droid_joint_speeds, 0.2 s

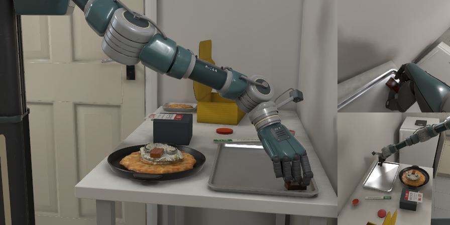R joints 44 36 -59 48 19 -59 108, 639 -418 13, 19 5 -98, 24 -97 0, 20, tips 17 22 106, 17 71 108, 7 43 74, -10 41 66, -21 39 59. Torso joints 854. Base. Camera 287 -1330 369, 7 98 -20, 100 -7 0

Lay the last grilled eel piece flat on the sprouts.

[0.00, -0.10, 0.00, -0.20, -0.04, 0.12, 0.01, 0.79, 0.000, 0.000, 0.000, 0.000, 0.000, 0.000, 0.000, 0.000, 0.000, 0.000, 0.000, 0.000, 0.000, 0.000, 0.000, 0.000, 0.000, 0.000, 0.00]
